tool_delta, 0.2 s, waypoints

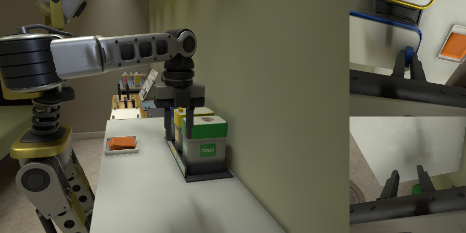R 10 205 567, 0 100 0, 98 0 20, 38. L -2 228 1127, 0 100 0, -98 0 -21, 12. Base. Camera 457, 0 27 96, 100 0 0

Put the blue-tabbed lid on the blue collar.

R500500500500501499500 L500500505500500500488
